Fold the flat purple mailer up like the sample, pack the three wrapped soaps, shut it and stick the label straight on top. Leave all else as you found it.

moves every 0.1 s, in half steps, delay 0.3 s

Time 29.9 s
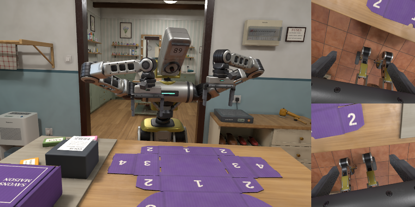C512 R494561467500600500400500492110e427518490 L574550481500600500400500492110e630508524

hold
R500496500 L500496500
R500486500e500486500 L500486500e500486500
R500474500e500472500 L500474500e500472500
R500462500e500462500 L500462500e500462500
R500452500e500458500 L500452500e498458501
R500448500e502454501 L500448500e498456501
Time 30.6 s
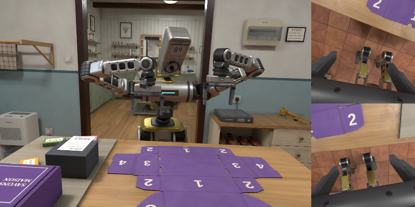C512 R494558467500600500400500492110e427515490 L574547481500600500400500492110e630505524

R500454500e500458500 L500454500e500458500
R500460500e500460500 L500460500e500458500
R500460500e500460500 L500460500e500460500
R500462500e500460500 L500462500e500462500
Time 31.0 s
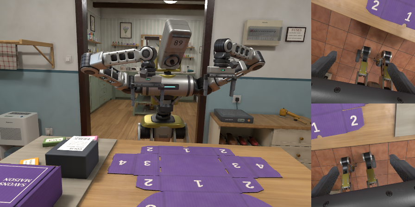C512 R494546467500600500400500492110e427505491 L574535481500600500400500492110e629496524

R500462500e500460500 L500462500e500462500
R500462500e500460500 L500462500e500460500
R500460500e500460500 L500460500e500460500
R500462500e500462500 L500462500e500460500
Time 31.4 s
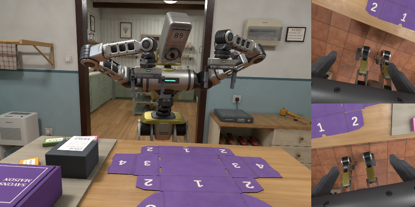C512 R494538467500600500400500492110e427497491 L574527481500600500400500492110e629487524

R500464500e500462500 L500464500e500462500
R500464500e500462500 L500462500e500462500
R500462500e500462500 L500462500e500462500
R500466500e499464498 L500468500e502464499
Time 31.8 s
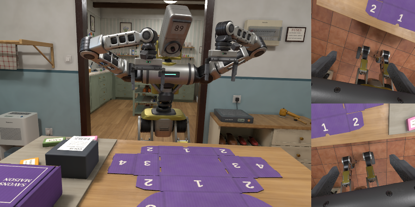C512 R494530467500600500400500492110e427488491 L574519481500600500400500492110e629478524

R500478500e498470499 L500478500e504470499
hold
hold
R500500500
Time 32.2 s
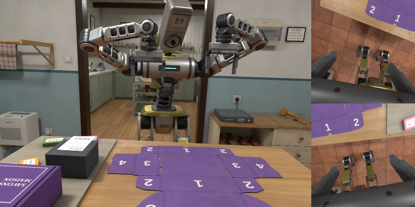C512 R494523467500600500400500492110e427480490 L574512481500600500400500492110e630471524

hold
hold
B502500501
B511500508
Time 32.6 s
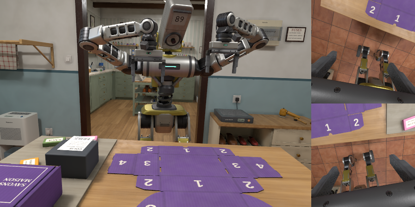C512 R494524467500600500400500492110e427480490 L574512481500600500400500492110e630471524

B526500520
B540501530
R502502493 B547502534
L502502499 B543501531
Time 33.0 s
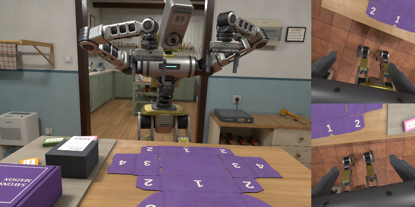C512 R497523462500600500401500490110e429480483 L576512478500600499401500490110e631470522

B530501522
B513500510
L497496505
R497498505
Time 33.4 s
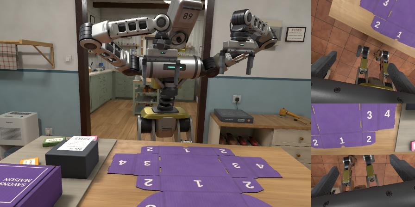C512 R509524442500600500402500481110e439480458 L586513465500600500402500481110e637471515

hold
hold
hold
hold
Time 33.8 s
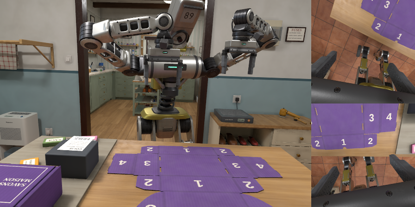C512 R509523442500600500402500481110e439480458 L586512465500600500402500481110e637470515

R479546498501504502473 L501546481499504498479
R457592495499510504460 L502592462501508496460
R446612492500512506460 L500612454501510496468e497530459
R447608494500512506460 L501608456501510496475e493526460
R447608496500512506465 L503606458499510496500e490530457
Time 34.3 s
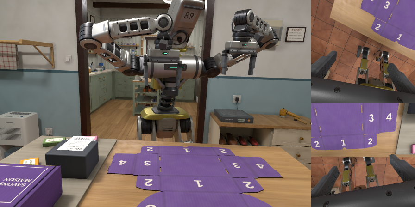C512 R506530442499600500402499483090e435485458 L586519463501600500402501483084e637474511

R447608496499512504472 L502608456499508496478
R451610495499510504500e468540513 L501608456499508496500
R455610496499510504492 L501608458501510496484
R468612496499508504500 L504608460501510496500
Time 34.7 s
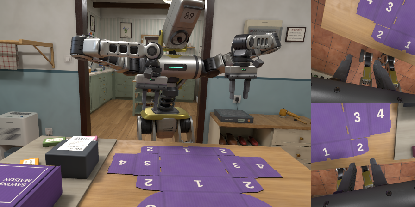C512 R493557441494600500400494493008e427496460 L587545452505600500401505491024e635480502

R481608497 L502610462499508496494e477546452
R492568500 L500612471e479544460
R496522501 L500606484498504499500
R500500500 L500566494
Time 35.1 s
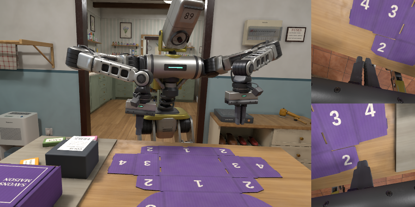C512 R486578440491600500400491498000e424505460 L587566444508600501400508497000e630490491

hold
L500500500
hold
R500502500 L498502501
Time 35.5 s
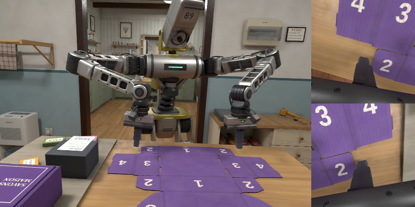C512 R485584440491600500400491498000e424506460 L587584441509600500400509499000e628497487

R501512502 L492510502
R501522504 L486520504
R501524504 L490524503
R501520502 L498520501
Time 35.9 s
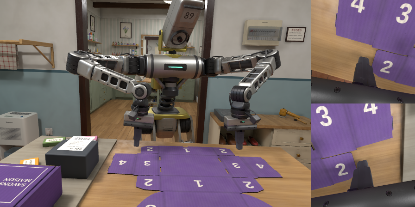C512 R485584440492600500400492498000e424507460 L587584441508600500400508499000e628498486

R500512500 L501512502
hold
hold
R506500498 L494500500
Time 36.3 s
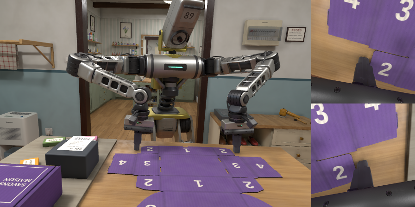C512 R485589441491600500400491498000e425508459 L585589442509600500400509499000e627500485

R512498499 L487498499
R515498500 L485496500
R510496499 L490496501
R504492501501502502500 L494492500501500498500
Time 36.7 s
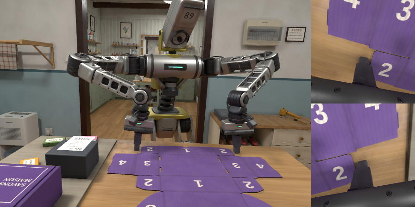C512 R487589440492600500400492498000e426508458 L584589441509600500400509499000e626500484

R506486500499502504500 L494486500501500496500
R506480500500500506500 L494480500499500496500
R508474500499498504500 L492476500499500496500
R512470499499500498500 L487470499500500500500
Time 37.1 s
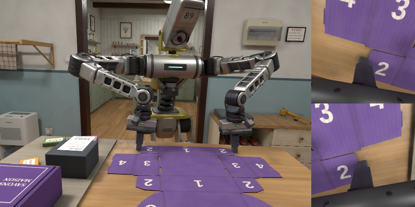C512 R487587441489599500401489499000e428508457 L583587442511599500401511499000e625499484

R516466500500500494500 L483466498501500504500
R523462500 L477464500500500506500
R521470501 L479472499
R496508499498500494500 L504510499500500506500
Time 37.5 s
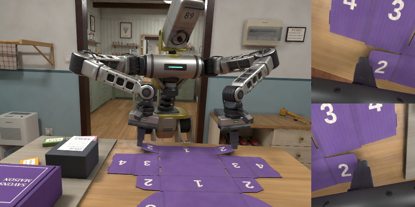C512 R489582441487599500401487499000e429505457 L582582442513599500401513498000e624495484

R468548498500500494500 L531548500
R471556500 L529556500501500504500e512524505
R487540499 L513540501
R502520501 L498520501
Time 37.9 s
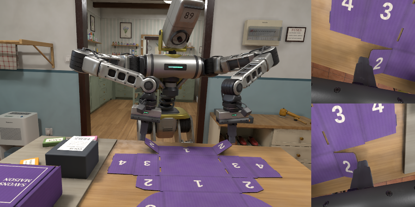C512 R489581440490600500400490499000e426506458 L581581441510600500400510498000e626497485

R508504500 L492506500
R510490499499500496500 L492490500499502502500
R508478500498500494500e495486504 L492478500499500504500e503496503
R511468501500500494500 L487468499500500506500e506490507
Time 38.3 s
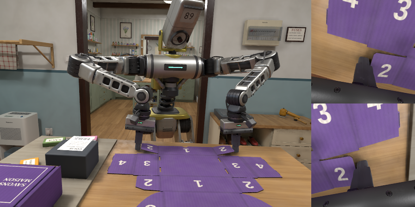C512 R487588440491600500400491499000e427509458 L583588442509600500400509498000e625499484

R517464502500500492500 L483464498500500508500e506484509
R527462501501500489500 L473460499501500512500
R537460500500500485500 L463460500500500515500
R549466499501500479500 L451468501499500521500
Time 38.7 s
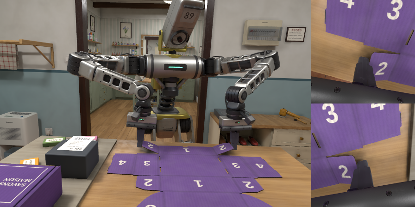C512 R489583441495600500400495499000e425506459 L581583441505600500400505499000e627497486

R558476501499500475500 L444476499501500525500
R556494501499500490500 L446492498501500510500
R548508501502500506500 L452508499499500496500
R531514500 L467514501500500494500
